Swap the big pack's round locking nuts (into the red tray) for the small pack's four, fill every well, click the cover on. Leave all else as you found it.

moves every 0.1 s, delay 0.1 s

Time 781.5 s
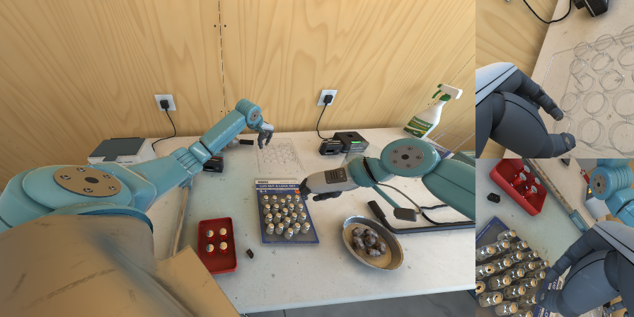C544 R548595315504597524401500515002t515533624i516558626m506543574e594545237 L526609390500600502430501428011t515471624i516435626m506455563e453586331 E545543

Rt500503500i500495500 L496497450500500501500
Rt500503501i500495500 L496497446
Rt500503501 L496497444500500500500
Rt500504500i500497499 L496497444
Rt500506500 L496497447500500501500
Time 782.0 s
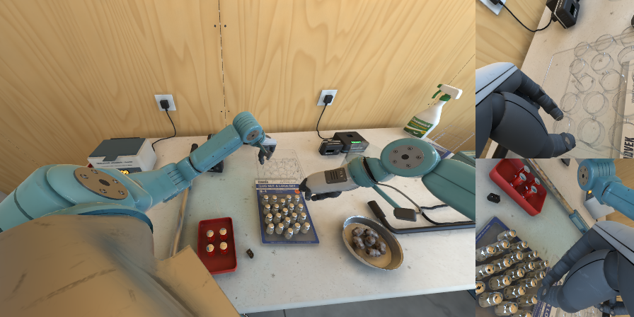C544 R548595315504597524401500515000t515537625i516552626m506543574e594545237 L524608365500600503430502428011t515471624i516435626m506455563e446592325 E545543

Rt501508497i502492497 L497497452
Rt502518492i503481492m500500497 L497498458500500500500
Rt501511495i502487495 L498498464500500500500
Rt500503499i499496499m500500497 L498498470
Rt501502499i500498499m500500497 L499498476500500501500
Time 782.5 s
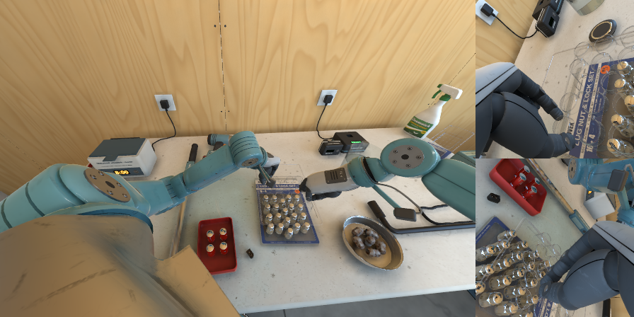C544 R548595315504597524401500515000t515540624i517550625m506543571e594545237 L522606339500600505431503428011t515471624i516435626m506455563e444598318 E545543

Rt501502499m500500497 L499499483
Rm500500497 L499500488
Ri500500499m500500499 L500500494
Rm500500501
hold
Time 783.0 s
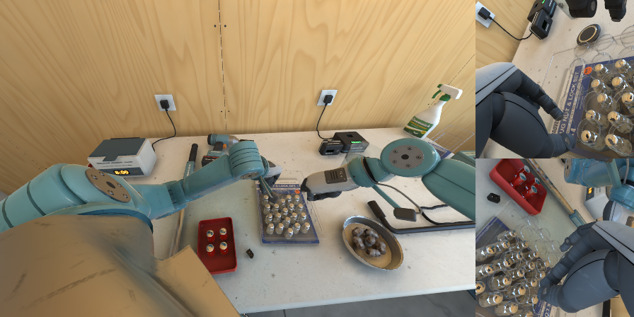C544 R548595315504597524401500515000t515537624i518548625m506543568e594545237 L522606332499600505431503428011t515471624i516435626m506455563e446600317 E545543

L500500500
Ri500501500 Lt505470488m500500499
hold
Rt500505498
hold
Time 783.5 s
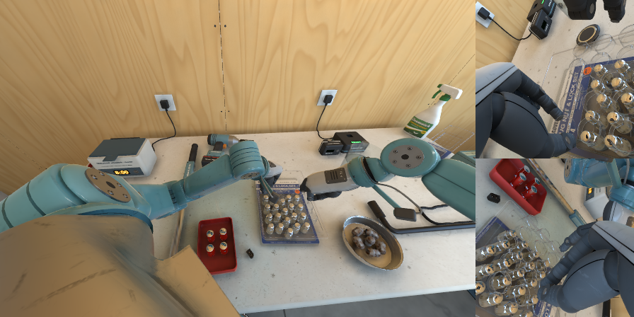C544 R548595315504597524401500515000t515537624i518548625m506543569e594545237 L522606332499600505431502428011t516471624i516435626m506455563e446600317 E545543

hold
Rm500500499 L500503500
Rt500504499i500502500 L500507500
L500511501500501500500
L500513501
L500513501
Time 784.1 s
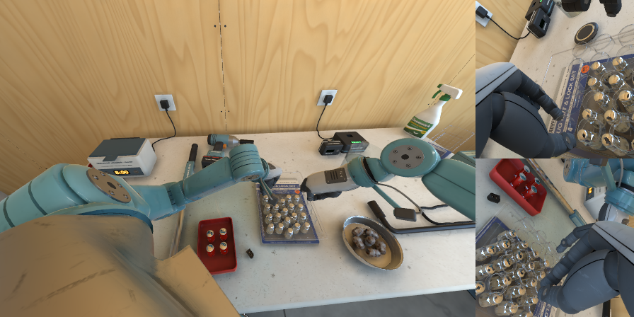C544 R548595315504597524401500515000t514537624i518548625m506543568e594545237 L522609332499600504430502428011t516471624i516435626m506455562e444600316 E545543

Ri500502500 L500513500
L500513500
L500513500
L500512500
Ri500502500 L500511500
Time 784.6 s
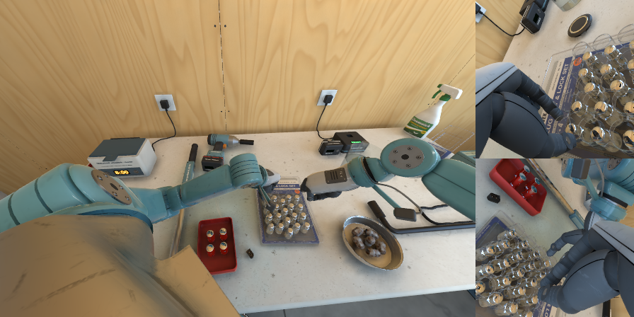C544 R548595315504597524401500515000t514537624i518548625m506543568e594545237 L522616333499600505430502429011t516471624i516435626m506455562e440602313 E545543

L500509500
L500506500
Ri500502500 L501503500
Rt500503498
hold
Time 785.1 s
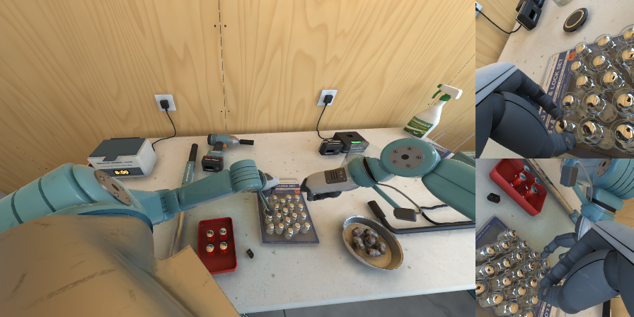C544 R548595315504597524401500515000t514537624i518548625m506543568e594545237 L522620333499600505430502429011t516471624i516435626m506455562e439602311 E545543

hold
R494508502
R488518504
R480530507i500503500e488513511
R476536509e484516513
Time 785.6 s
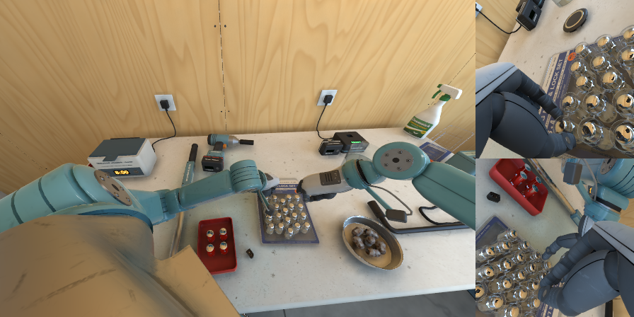C544 R545600317504597524401500515000t514537623i518548625m506543568e591548239 L522620333499600505430502429011t516471624i516435626m506455562e439602311 E545543

R478532508e484516512
R485523506e488512508
R492515503
R497510501i500502500
R500509500
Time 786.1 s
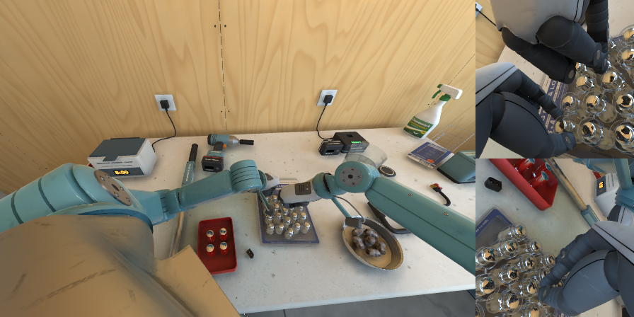C544 R536614320504597524401500515000t514537623i518548625m506543568e585555243 L522620333499600505430502429011t516471624i516435626m506455562e439602311 E545543

R501510500
R501511500
R501512500i500503500
R502514500i500504501 L500501500
R503516499t501509498i501500499m500500501
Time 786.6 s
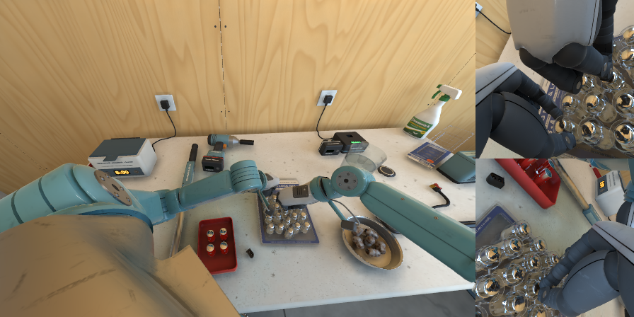C543 R536616320503597524401499515000t514535623i519546624m506543568e585557244 L522620333499600505430503429011t516471624i516435626m506455562e439602312 E545543

Ri500499499
Rt501510498m500500502
R503515499t501510498i500498499
Rt501513498i500498499
Rt502514497i500497499
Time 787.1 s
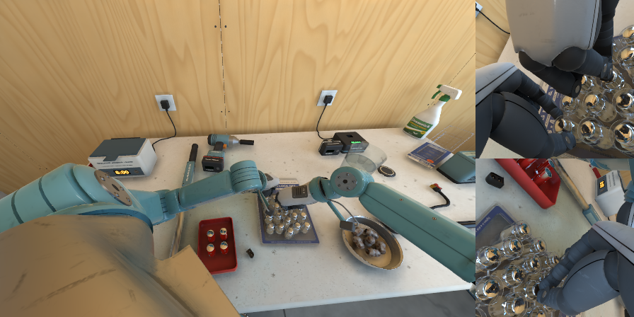C543 R536616320503597525401499515000t514535625i519544623m506543570e585557244 L522620333499600505430503429011t516471624i516435626m506455562e439602312 E545543

R505509499t502515496i500496498m500500499
R505502499t503516495i501495497
R506492498t503517495i501492497
R508481495e510486495
R511471490t502507497i500496498m500500501e516480490
